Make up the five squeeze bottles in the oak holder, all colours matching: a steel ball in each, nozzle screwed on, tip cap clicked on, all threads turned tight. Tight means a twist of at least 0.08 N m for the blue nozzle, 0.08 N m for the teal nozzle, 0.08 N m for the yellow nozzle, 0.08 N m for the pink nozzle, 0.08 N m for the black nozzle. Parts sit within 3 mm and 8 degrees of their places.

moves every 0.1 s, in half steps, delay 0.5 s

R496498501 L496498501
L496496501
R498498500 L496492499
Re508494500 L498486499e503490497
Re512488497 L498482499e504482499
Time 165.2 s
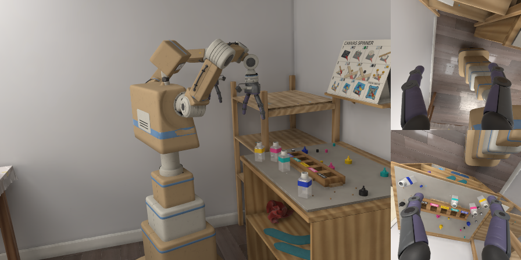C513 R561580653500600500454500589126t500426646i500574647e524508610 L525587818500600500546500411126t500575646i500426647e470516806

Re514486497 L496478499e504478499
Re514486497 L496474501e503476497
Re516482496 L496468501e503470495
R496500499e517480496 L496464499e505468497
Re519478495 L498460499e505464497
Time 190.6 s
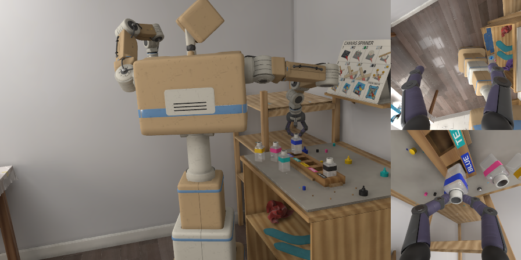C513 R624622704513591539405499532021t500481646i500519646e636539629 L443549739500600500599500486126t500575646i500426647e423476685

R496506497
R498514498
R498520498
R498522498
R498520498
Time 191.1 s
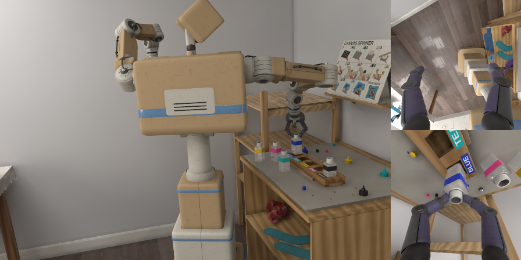C513 R623623703515591538407500536021t500481646i500519646e636540631 L443549739500600500599500486126t500575646i500426647e423476685

R498516498
R496514497
R496508499
hold
hold
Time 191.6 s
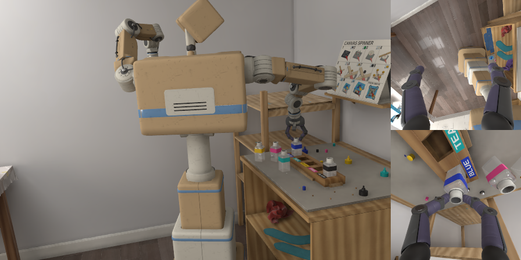C513 R623628703515592537407501536021t500481646i500519646e635542631 L443549739500600500599500486126t500575646i500426647e423476685

hold
R499496496t500505498i500492498
R498494498t500501500i500499500
Rt500498500i500502500
R496494499t500496500i500504500
R493480505t500494500i500505500
R489466514500502502500t500494500i500506500
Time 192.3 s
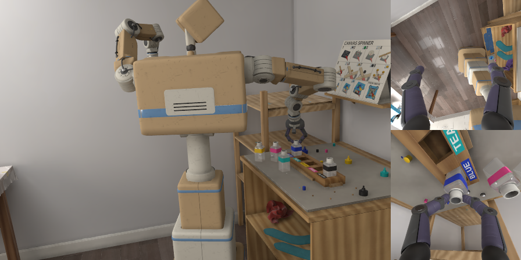C513 R623631703515591537407501536021t500481646i500518646e635544631 L443549739500600500599500486126t500575646i500426647e423476685

R471468529497506504500t500497500i500504500
R451480546495512503500t500501500i500500501
R427500558493520505500t500505499i500493499
R414518562490526508500t500504500i500496500
R406528563488530508500t500504499i500494498
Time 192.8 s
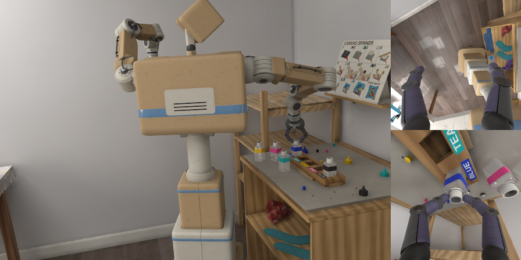C513 R623630704515592537407501536029t500477646i500522646e635543632 L443549739500600500599500486126t500575646i500426647e423476685

R402532560488532508500t500499500i500501500
R403536556489530506500t500503499i500494498
R408542553489528504500t500498501i500502501
R423548546491524503500t500503499i500495499
R441550535495520503500t500507498i500491497
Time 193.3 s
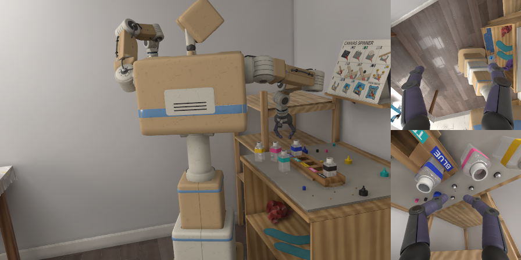C513 R609628716515594531413498549028t500477645i500522646e625547650 L443549740500600500599500486126t500575646i500426647e423477685

R466544519498512502500t500500501i500502501
R487532506
R498516500502502500500
hold
Rt500499500
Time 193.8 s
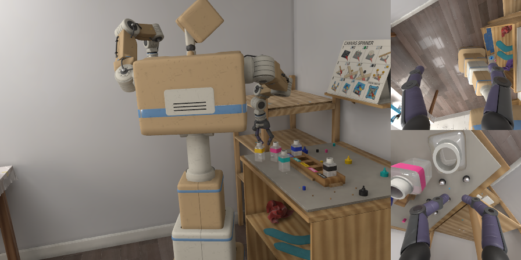C513 R586640731515597516429500570025t500478645i500519646e595554673 L443549740500600500599500486126t500575646i500426647e423476685

hold
hold
hold
hold
R501496492
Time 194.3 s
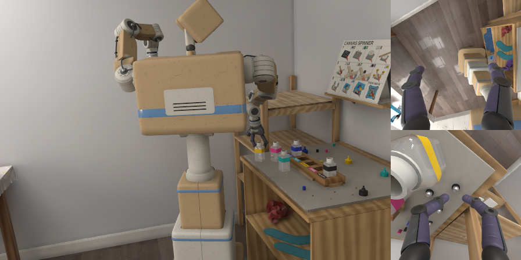C513 R581648734515598514433500574026t500478646i500521646e583556677 L443549739500600500599500486126t500575646i500426647e423476685

hold
hold
R499496496
hold
hold
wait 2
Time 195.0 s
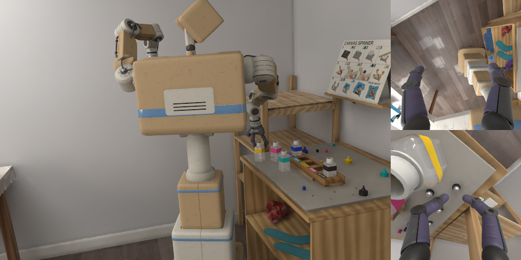C513 R581648734515598514433500574027t500478646i500521647e584556676 L443549740500600500599500486126t500575646i500426647e423476685

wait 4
R499512494
R499528494
R497532493
R497522495t500506500i500495500
R499514494e450504508
Ri500495500e462498508
R499498494t500505500i500495500e479500503
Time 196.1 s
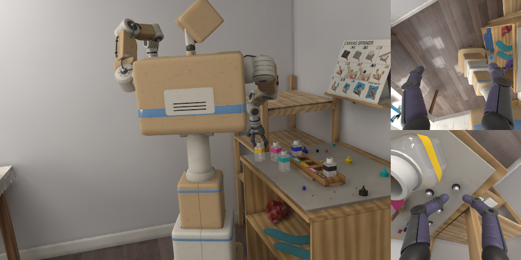C513 R581649734515598514433500574027t500478646i500521647e583557677 L443549740500600500599500486126t500575646i500426647e423476685

R499498494t500505500i500495500e492502501
R499498494500500500500t500506500i500495500e494504499
R499494496t500503500i500499500e504502499
R501476492t500504498i500495498e539494499
R510454488t500506496i500489495e572482496
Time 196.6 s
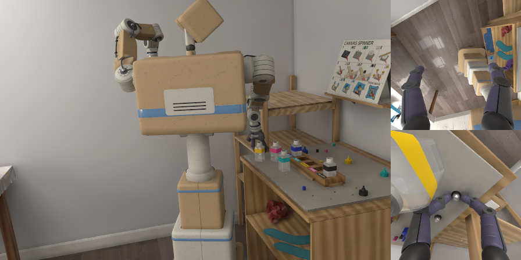C513 R581655734515598514433500574018t500483646i500517647e574558678 L443549739500600500599500486126t500575646i500426647e423476685

R531430475500492500500t500508496i500485494
R549414464500486500500
R568412447500480500500t500508497
R576424434500474502500
R582436423500470502500e611456434
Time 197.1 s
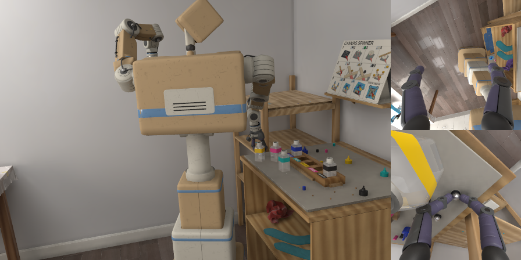C513 R581653735516598514433500574013t500486647i500515647e576558677 L443550740500600500599500486126t500575646i500426647e423476685

R582446415498470500500e602444424
R577458404498468500500e590450414
R572466399498466500500e580460400
R568472390498466500500
R562478389498466502500
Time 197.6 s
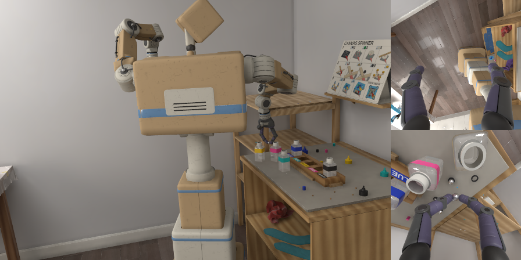C513 R594634724514598517423500564011t500486646i500513646e608550667 L443549739500600500599500486126t500575646i500426647e423476685

R558484386500466502500
R552488385500466500500
R546490384500468500500
R542494383498470500500
R541498379498472500500
